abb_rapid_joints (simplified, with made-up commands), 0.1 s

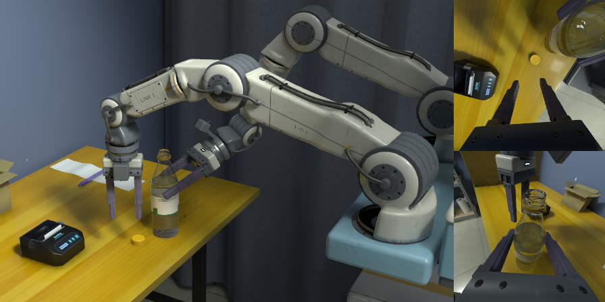R joints -5 61 97 116 52 22, 843 37 122, 49 75 -44, 84 -54 0, 62. L joints -4 68 50 0 62 123, 869 143 98, 0 0 -100, -87 -49 0, 45. Torso joints 706. Camera 63 1187 804, 43 -81 -39, -88 -48 2
T_ROB_R: MoveAbsJ [-5.0,60.6,97.4,116.0,51.9,22.2], v10, fine, tool0;
T_ROB_R: g_MoveTo 61.7;
T_ROB_L: MoveAbsJ [-4.0,67.8,50.4,0.2,61.8,123.0], v10, fine, tool0;
T_ROB_L: g_MoveTo 44.9;
Set_torso [706.2];

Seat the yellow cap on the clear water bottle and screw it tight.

T_ROB_R: MoveAbsJ [-4.9,60.6,97.5,115.9,51.9,22.1], v10, fine, tool0;
T_ROB_R: g_MoveTo 57.2;
T_ROB_L: MoveAbsJ [-4.5,68.2,50.0,0.2,61.8,123.4], v20, fine, tool0;
